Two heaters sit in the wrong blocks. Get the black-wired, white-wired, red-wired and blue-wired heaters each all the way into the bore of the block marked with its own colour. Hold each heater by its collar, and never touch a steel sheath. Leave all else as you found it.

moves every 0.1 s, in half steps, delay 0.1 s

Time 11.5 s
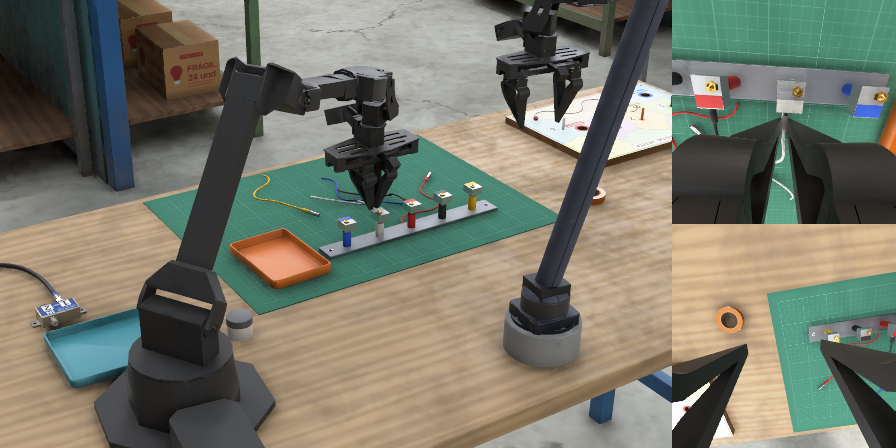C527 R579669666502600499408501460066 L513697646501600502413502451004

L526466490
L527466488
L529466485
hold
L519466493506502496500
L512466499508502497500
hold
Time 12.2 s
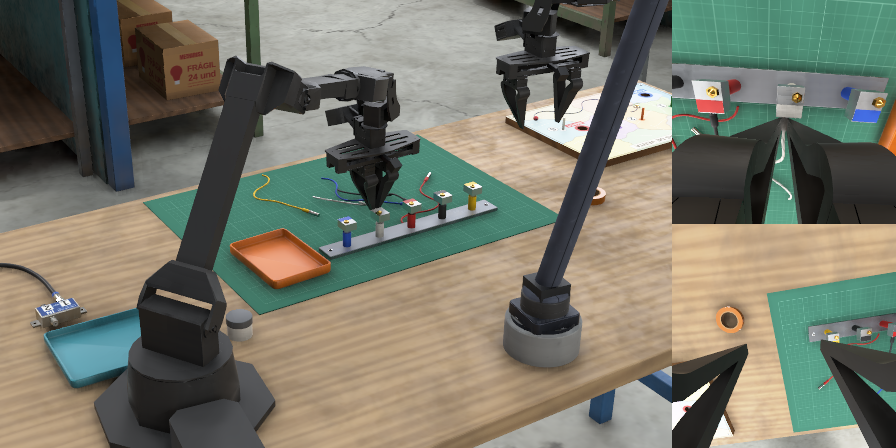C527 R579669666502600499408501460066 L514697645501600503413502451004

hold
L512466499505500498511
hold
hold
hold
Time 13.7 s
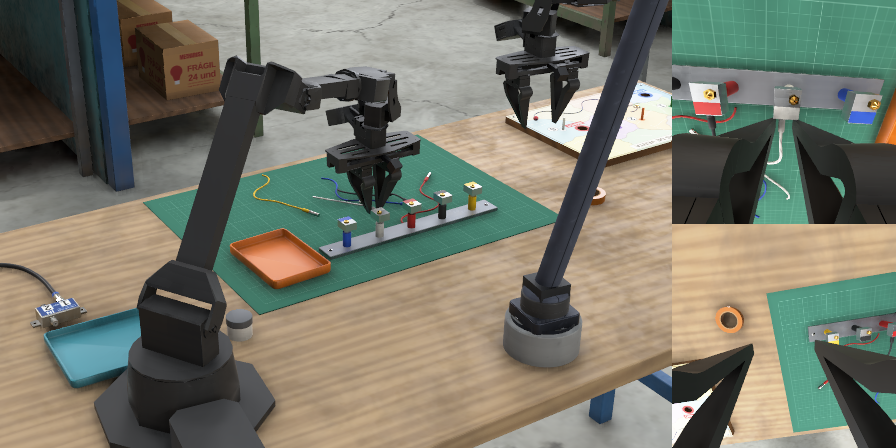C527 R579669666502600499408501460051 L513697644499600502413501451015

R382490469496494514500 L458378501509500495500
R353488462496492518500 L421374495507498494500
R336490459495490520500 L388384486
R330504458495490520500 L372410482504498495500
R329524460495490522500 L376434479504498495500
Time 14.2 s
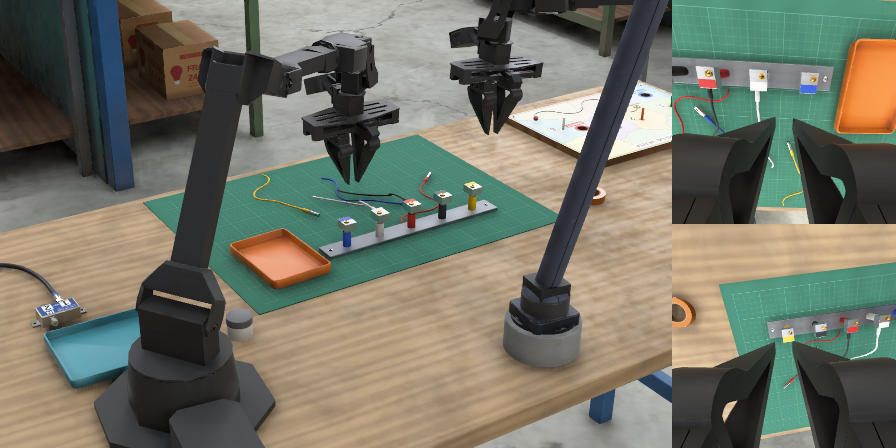C527 R560671662496600496410495457015 L505683643500600502412501452015

R341546468495492520500 L398454482
R359562476496492518500 L424464488
R396572483498494514500 L455468493506500496500
R431574488498496510500 L477470496
R460558491
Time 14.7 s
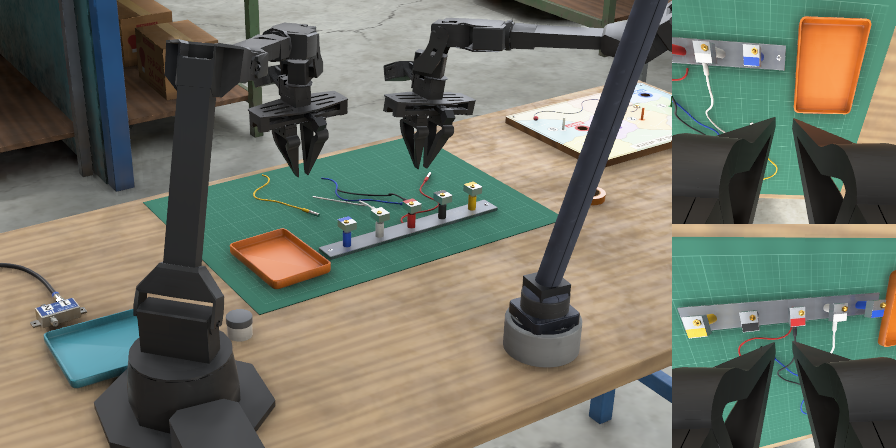C527 R531685656488599491413485453015 L485678639501600501413501451015

R476536494
R485510495
hold
hold
hold
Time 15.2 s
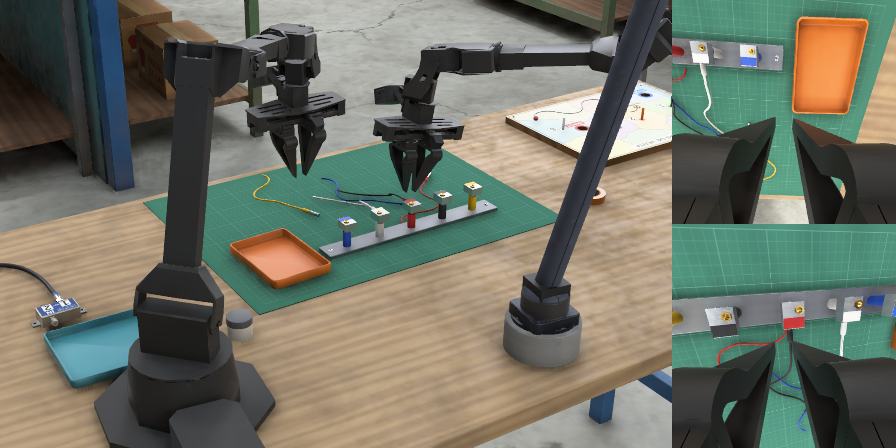C527 R528693656486599491413484453015 L485678639502600500413502451015

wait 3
R493488490500498504500
R491488487
R488490483499496506500
R487492481
R486498483
R490506484
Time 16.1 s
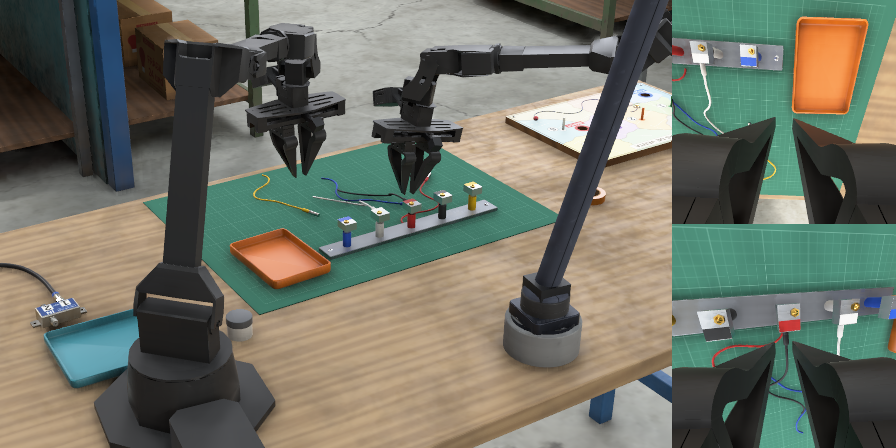C527 R527694655485598491414483452015 L485678639502600500413502451015

R492508488
R493506490
R493500492
hold
hold
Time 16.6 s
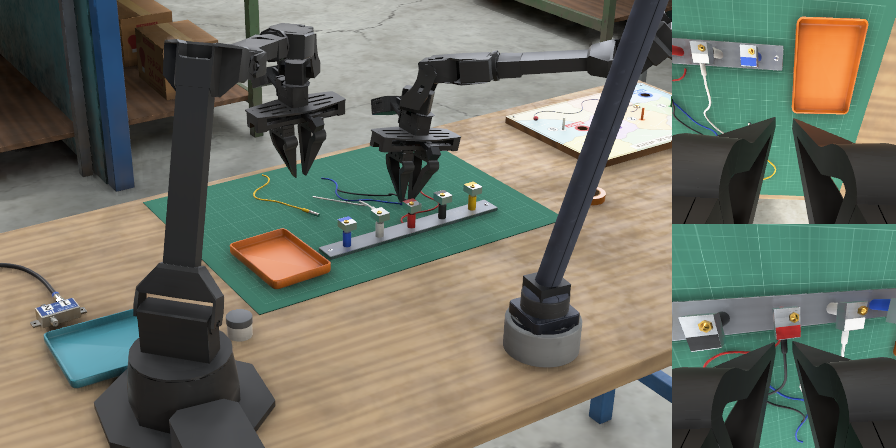C527 R526697654485598491414483452015 L485678639502600500413502451015

hold
R491476496501498507485
R492470499
R491468500
R494468499501500507500
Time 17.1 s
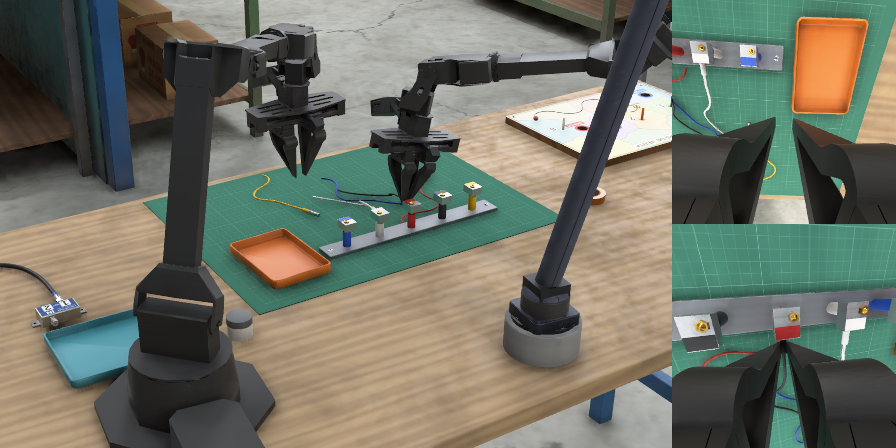C527 R526698654485598491414482452005 L485678639502600500413502451015

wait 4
R492474512501502507500
R492478523504504506500
R489478528
R487478534
R485478533
hold
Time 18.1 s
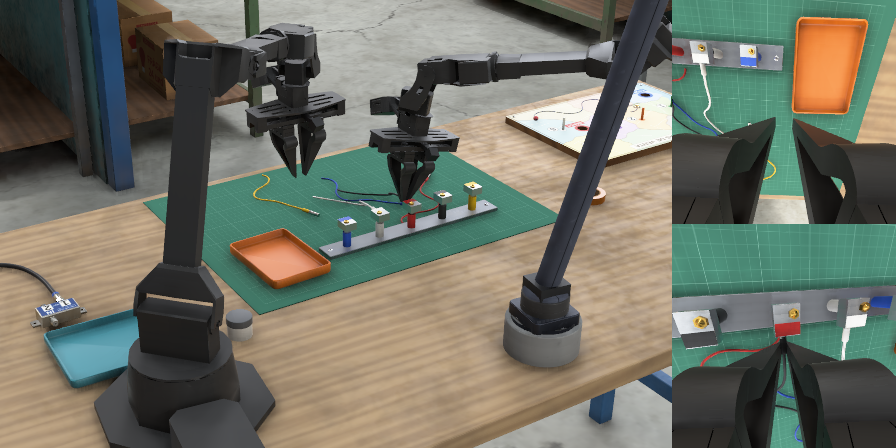C527 R525698655484598491414482452004 L485678639502600500413502451015

R487478523500502504500
R487480518
hold
R492480514501500507500
R492478512
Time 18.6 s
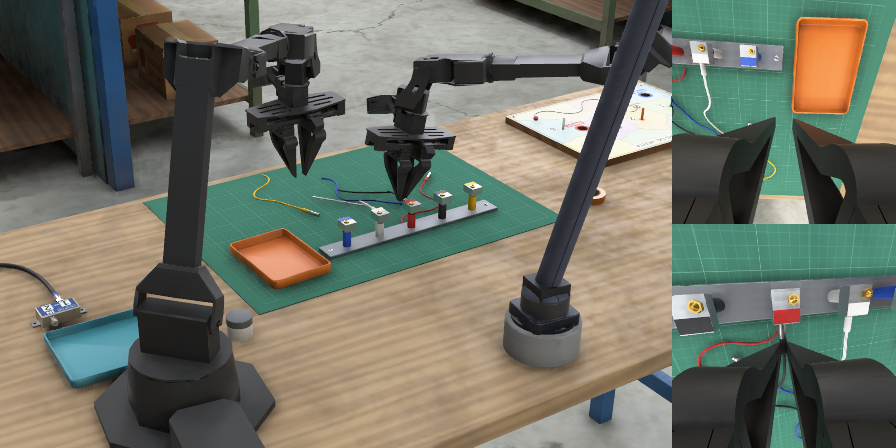C527 R524698657485598491414482452004 L485678639502600500413502451015

hold
hold
hold
R491478511
R487476514
R483476523
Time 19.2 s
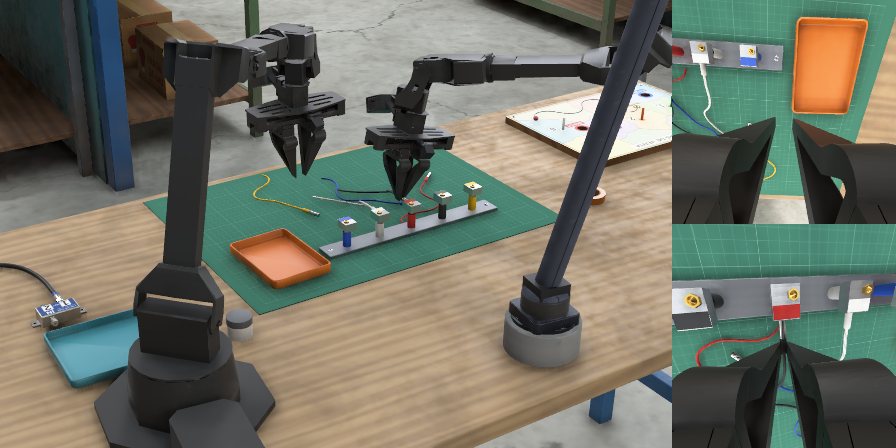C527 R524698657484598491414482452004 L485678639502600500413502451015

R481474531
R493462539505500504500
R512450547508502501500
R536450551512502497500
R552452554514502493500
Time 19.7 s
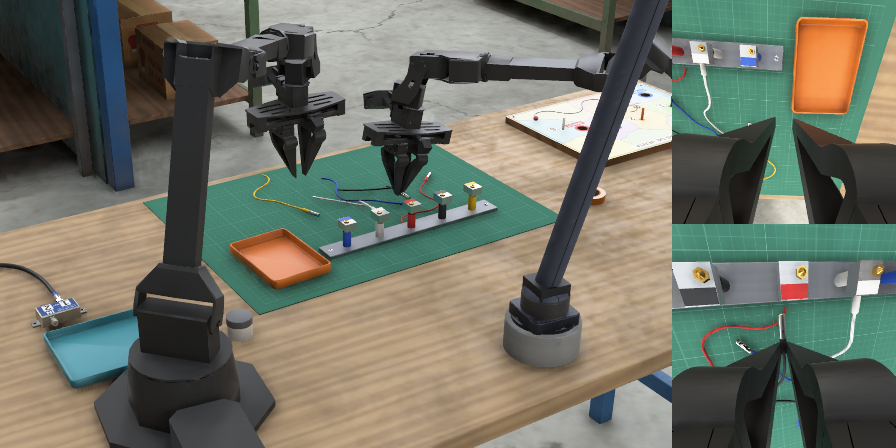C527 R524697662487599492414485452004 L485678639502600500413502451015

R557450548514502493500
R552452537513502495500
R535456516509500500500
R518458499
R503456493
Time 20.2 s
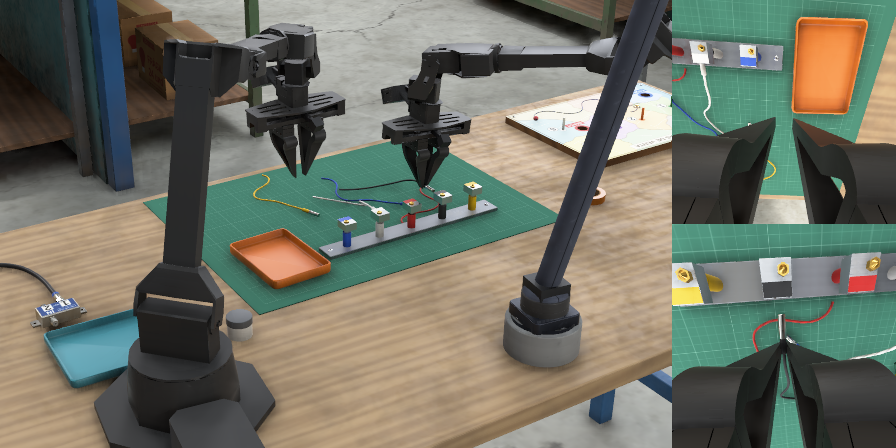C527 R534697668496600498412496452004 L485678639502600500413502451015

R497456492
hold
R493456492
hold
hold
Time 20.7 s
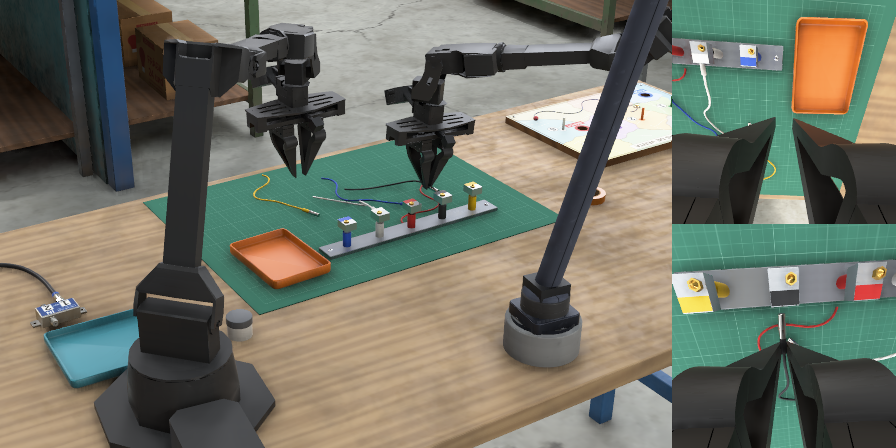C527 R536697667496600498413496452004 L485678639502600500413502451015

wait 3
R492458494
R495460491
R496460489
R495460487
R491458481502498510500
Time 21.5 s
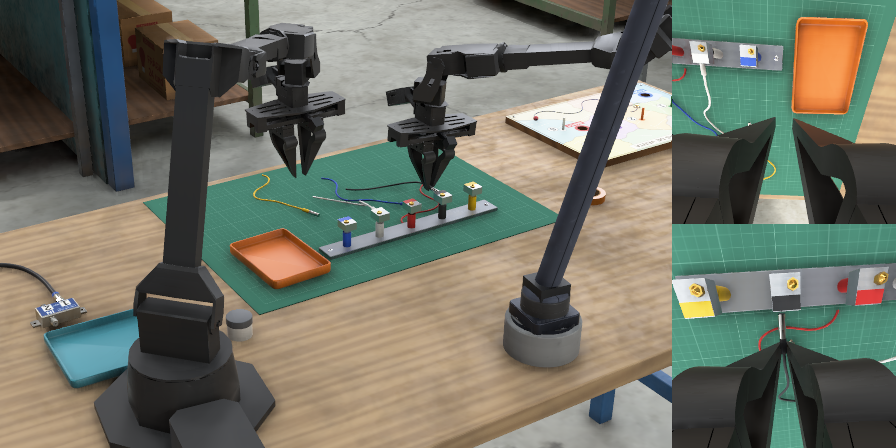C527 R536697667496600498413496452004 L485678639502600500413502451015

R487458475500498509500
R488458477
R490458478501498507500
hold
hold
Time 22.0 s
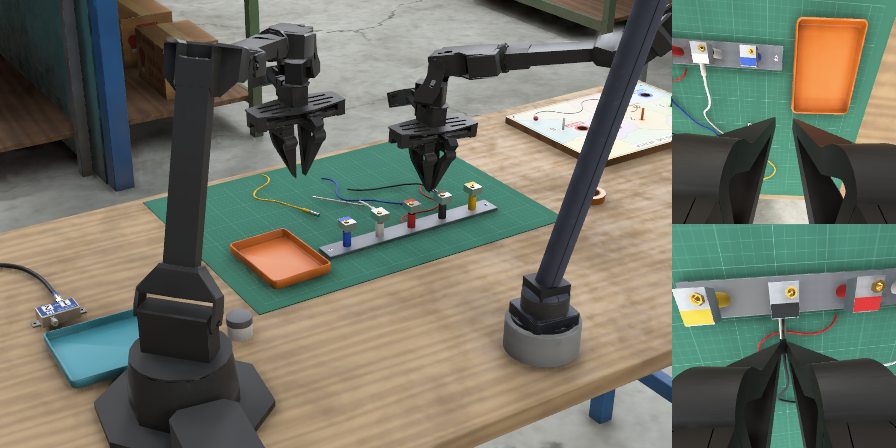C527 R537698665496600498412496452004 L485678639502600500413502451015

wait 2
R488460479
R489460475502496510500
R493460473
R494460471504496511500
hold
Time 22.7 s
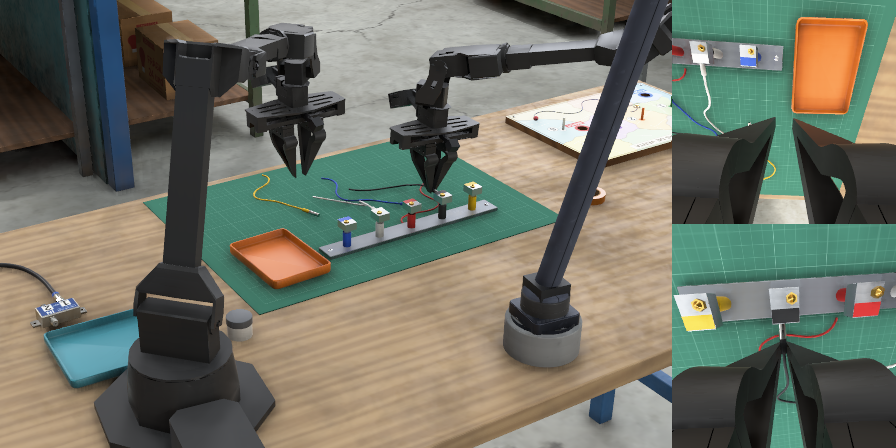C527 R537698665496600499413496452004 L485678639502600500413502451015

hold
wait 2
R488460477
R492460474
R494460471
R494460469
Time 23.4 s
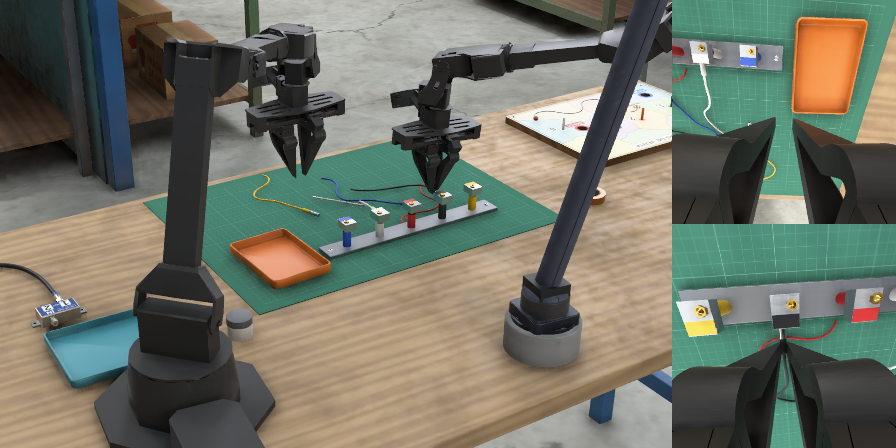C527 R538698664495600500413496452004 L485678639502600500413502451015

R493460473503496508500
hold
hold
R487460481
hold
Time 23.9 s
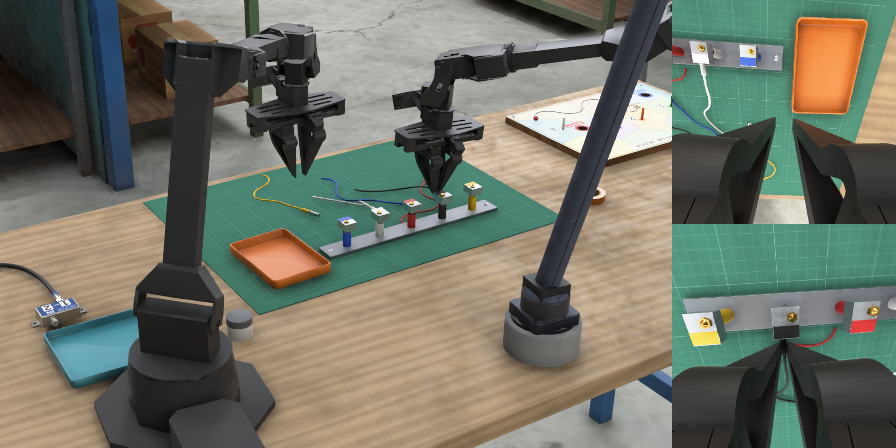C527 R539697662496600500413496451004 L485678639502600500413502451015

R488460477500498509500
R490462474
R491462472
hold
R492460479
R491460485503498508500
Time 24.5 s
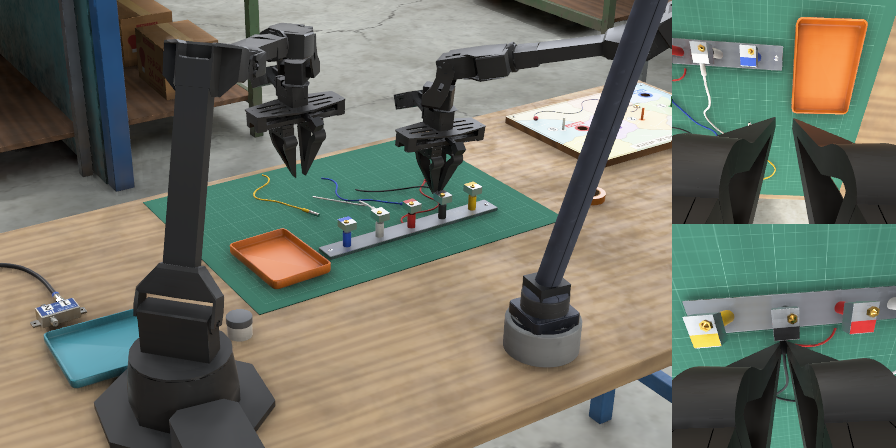C527 R539697662495600500413496452004 L485678639502600500413502451015

R491458487
hold
hold
R491458487501498507511
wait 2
R490458493
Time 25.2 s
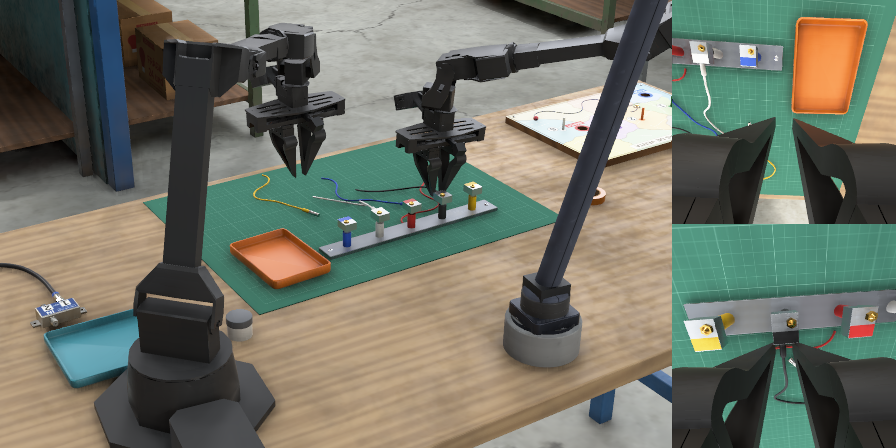C527 R539697661496600500413497451015 L485678639502600500413502451015

hold
hold
hold
hold
hold
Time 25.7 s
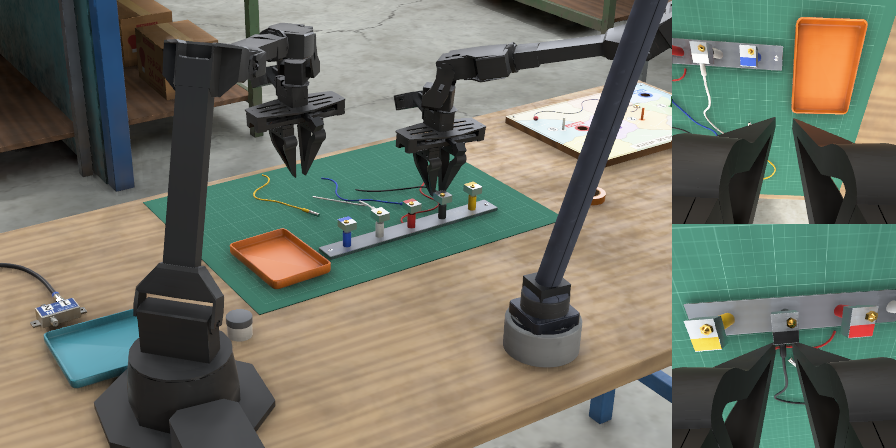C527 R539697661496600500413497451015 L485678639502600500413502451015

hold
hold
hold
hold
hold
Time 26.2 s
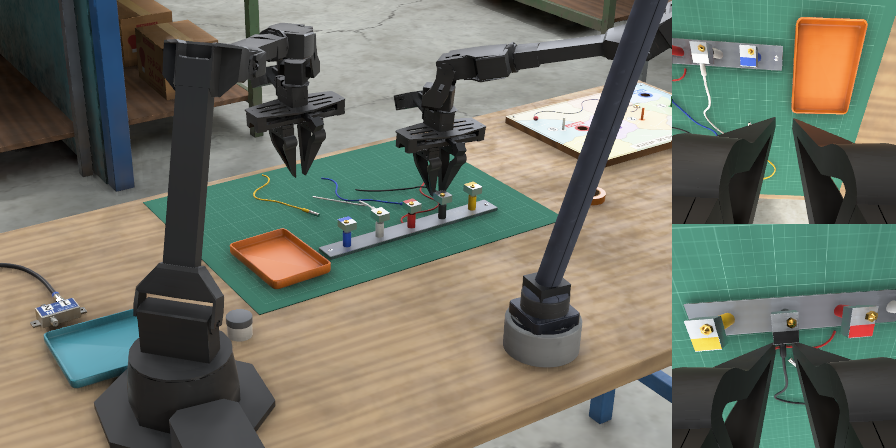C527 R539697661496600500413497451015 L485678639502600500413502451015

hold
hold
R487442494502498510500
R488424497 L501474507508498497500
R500398511 L517478516508492497500
R511376529504500511500 L539482531509484495500
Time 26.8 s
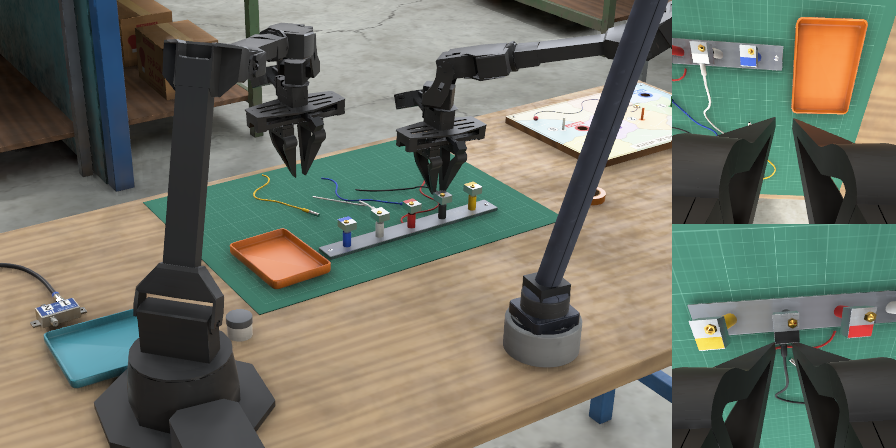C527 R539697661497600500413497451015 L485678639502600501413502451015

R531366553505500509500 L569484551511472494500
R550370580506502507500 L597488566514460493500
R570394598505504502500 L619490580518450490500
R582416605506504501500 L632494591518442489500
R583440599504504500500 L638508598519438487500
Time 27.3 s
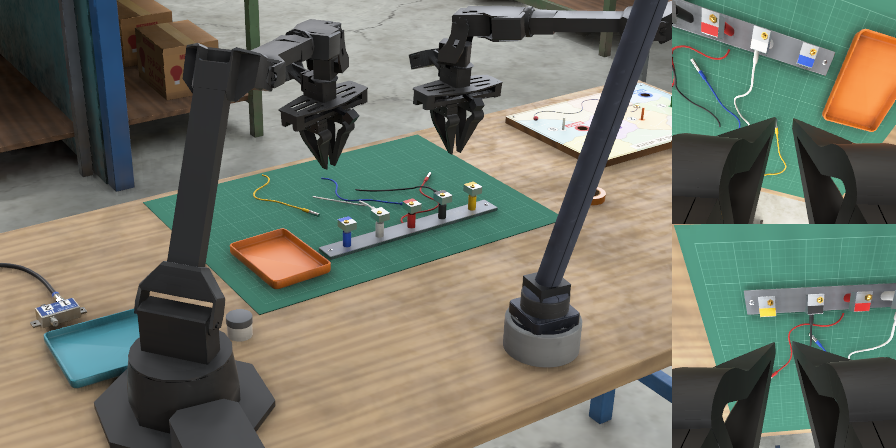C527 R548681671498600501413499451015 L498679649504600507429508430015

R578458590504502500500 L638526598520436485500
R561466574504502500500 L628544586518442484500
R545466556 L610558572518450484500
R526466534 L582566552512462488500
L554566540510476492500
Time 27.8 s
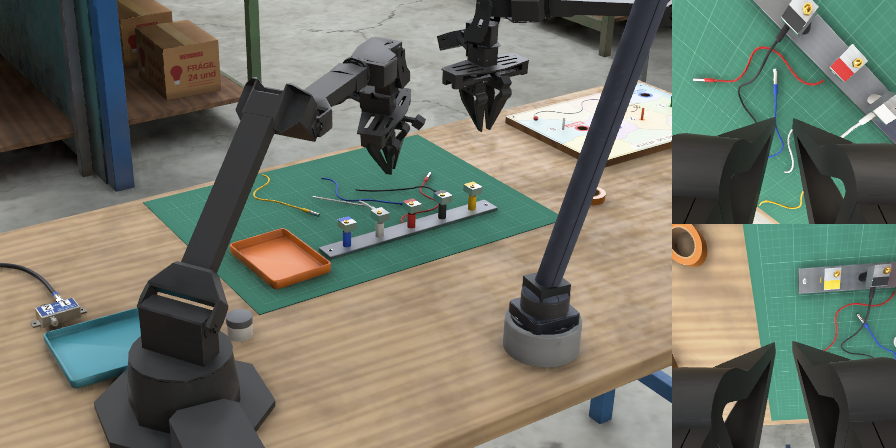C527 R560679685503600501412503452015 L520688664506598517462518409015

L531550527506486496500
L518528519
L511504514
L511486509
hold
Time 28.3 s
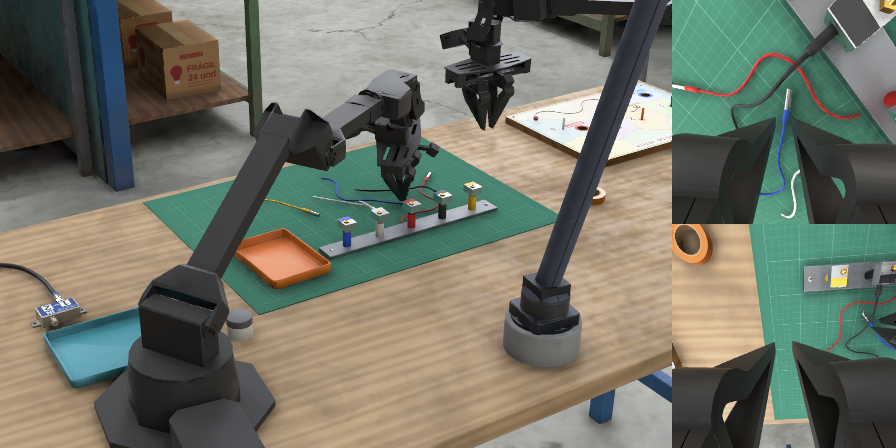C527 R561679687503600501412503452015 L526702668506598519473519406015

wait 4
L507464510509504495500
L504456511511508494500
L500458511513512495500
L498458510513512495500
L497472512511508496500
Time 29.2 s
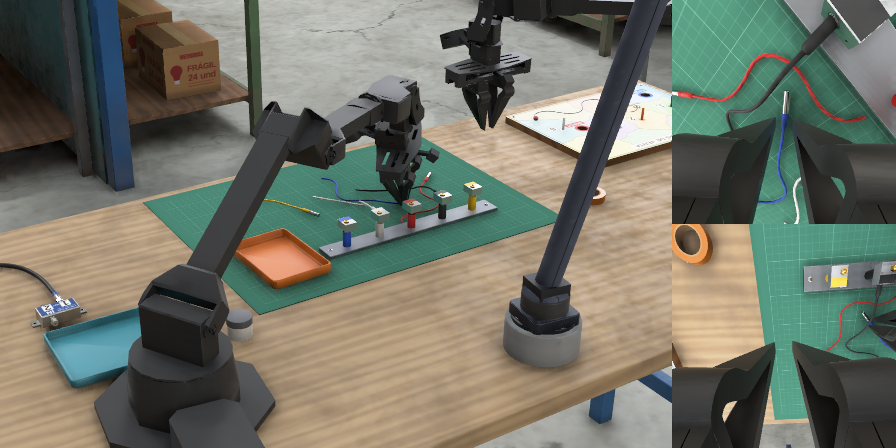C527 R561679687503600501412503452015 L526704668507598520469521407015

L496490509505502498500
L496490509
L496488509
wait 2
L496490509503500499484
L496492509
L496492509
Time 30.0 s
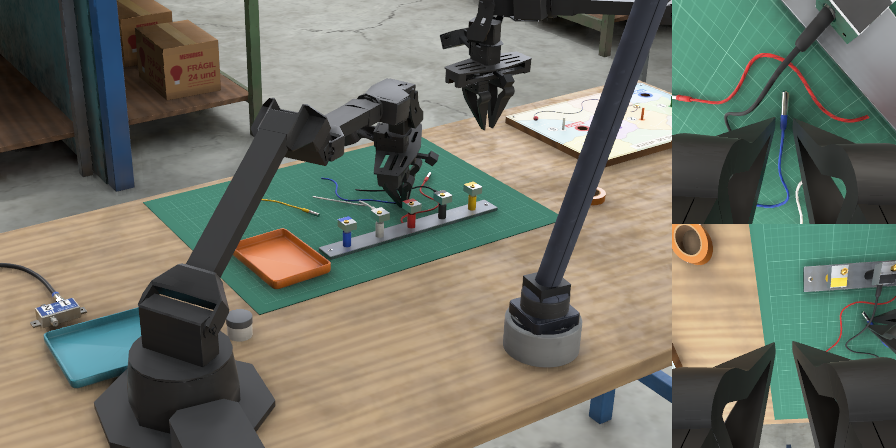C527 R561679687503600501412503452015 L526705668507598520466522408012

hold
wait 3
L498448514509500495500
L499406517511500494500
L500370515
L500336515512502492500
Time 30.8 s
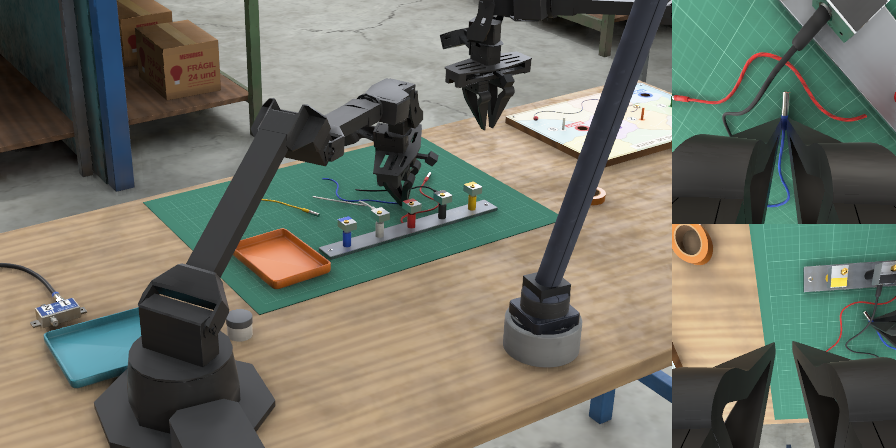C527 R561679687503600501412503452015 L526704668507598519466521408004

L492324503511506494500
L481326489508512497500
L458340472505524502500
L435358460504538506500
L415392446500552509500
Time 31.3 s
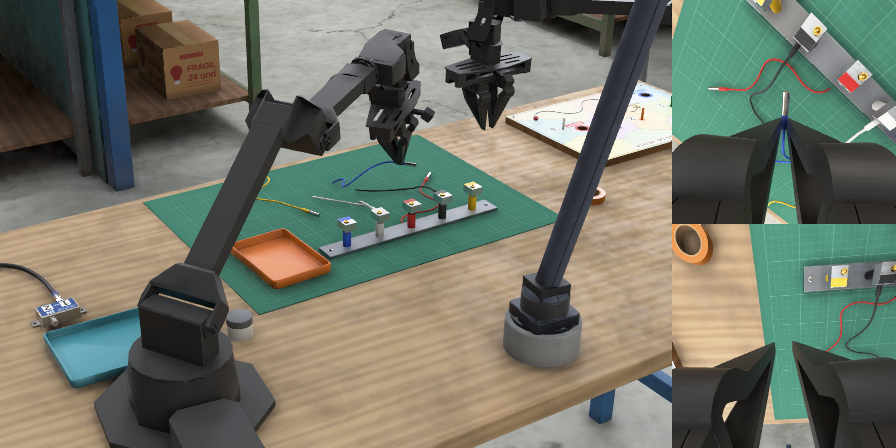C527 R561679687503600501412503452015 L523683665507598518457519412004

L398436434495560511500
L391476431492562512500
L390506433492562512500
L405526439494556508500
L425540446496546505500
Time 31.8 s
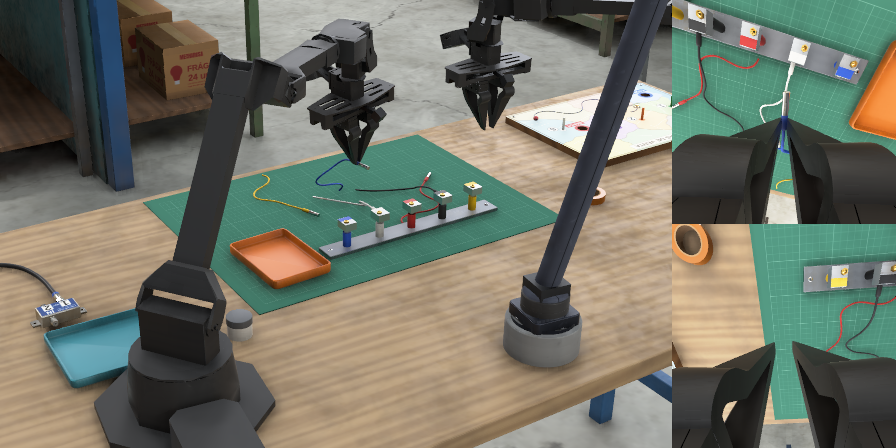C527 R561679687503600501412503452015 L504681652503600507423507437004

L455554458497530503500
L483556470497518501500
L498532484503508499500
L508502493508502497500
L510488493
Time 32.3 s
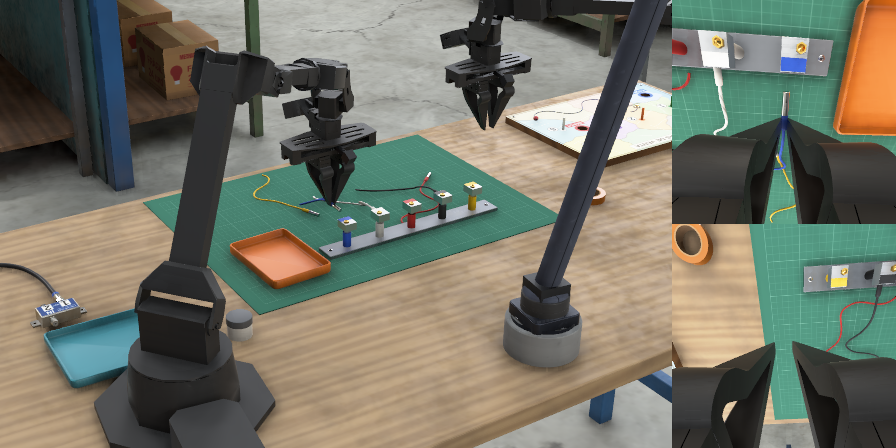C527 R561679687503600501412503452015 L497694645501600501413502451004

L511478494
L513470495
L512466499
hold
L508466501
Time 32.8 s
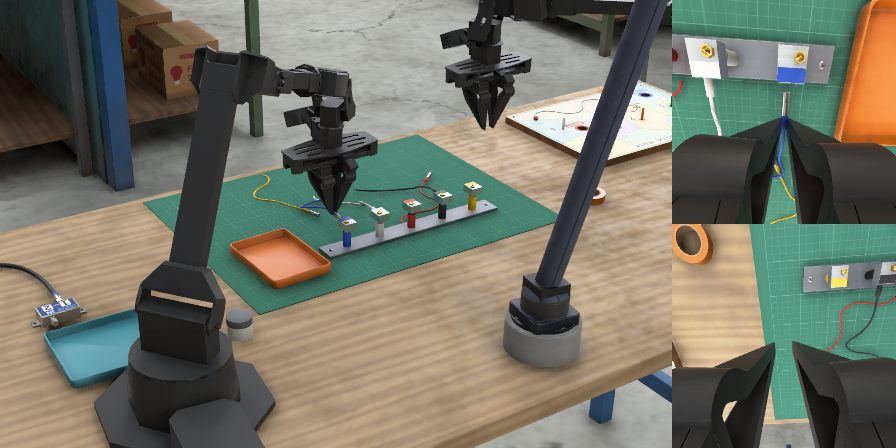C527 R561679687503600501412503452015 L497696643501600502413502451004

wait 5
L511466500
L512464499
L513464495
L513466495
L518468495
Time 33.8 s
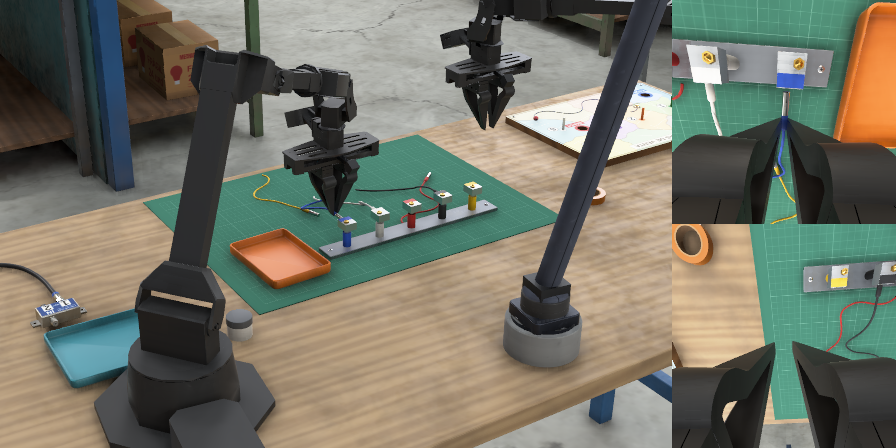C527 R562679687503600501412503452015 L498696642501600502413502451004

L521468497507502494500
L522468495
L523468493504504495500
hold
hold
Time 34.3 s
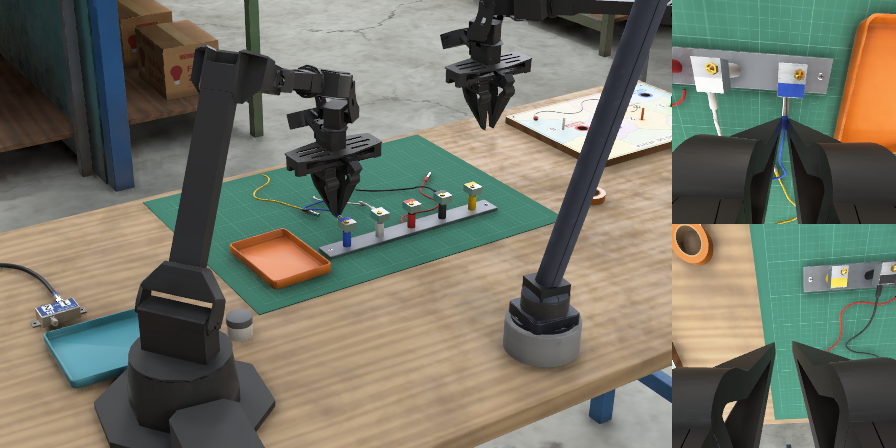C527 R562679687503600501412503452015 L499696641501600501413502451004

hold
hold
L520468496
L524468491
L525468487
L525468489
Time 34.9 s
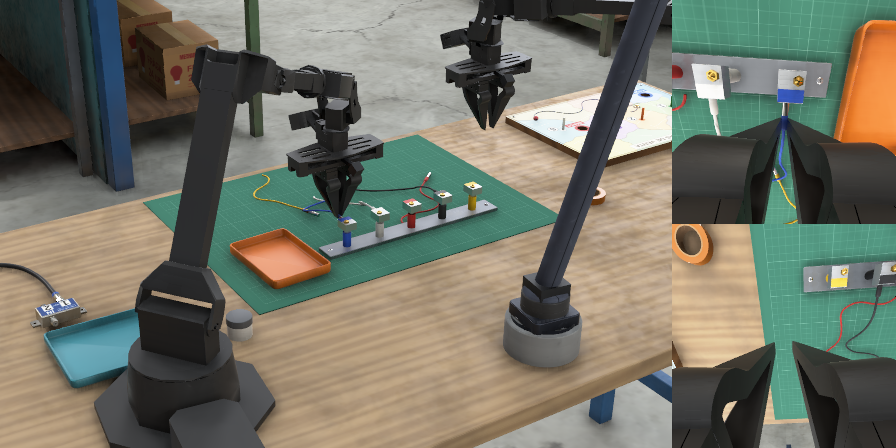C527 R562679687503600501412503452015 L500696640501600501413501451004

L521468492
hold
hold
hold
L520470496
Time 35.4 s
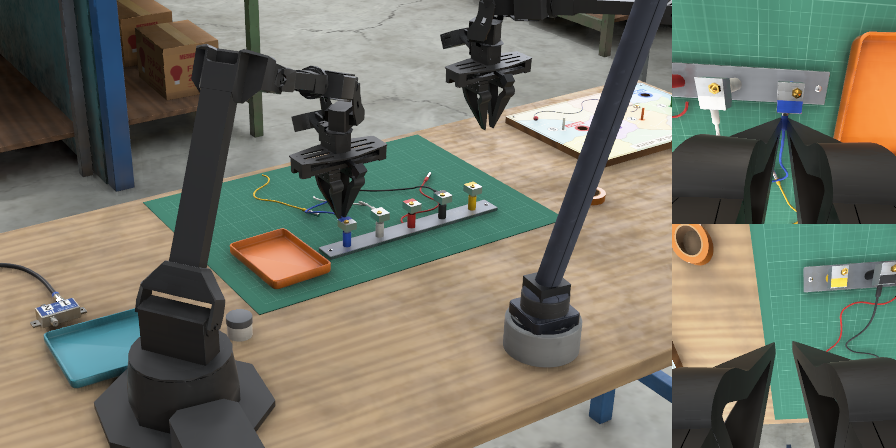C527 R562679687503600501412503452015 L501696638501600501413501452004

L524472491
L525470489
L524470491
L520470496
L514470498508500497500
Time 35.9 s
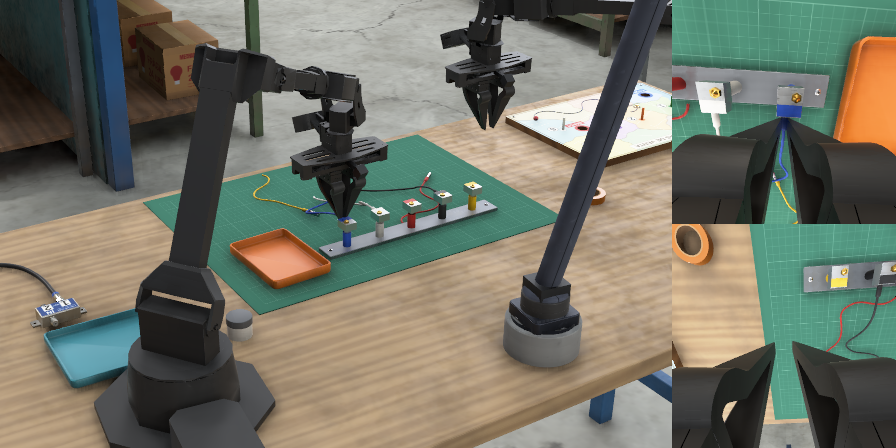C527 R562679687503600501412503452015 L501696637501600501413502451004

L513470499
hold
hold
L513470499506502496511
hold
hold
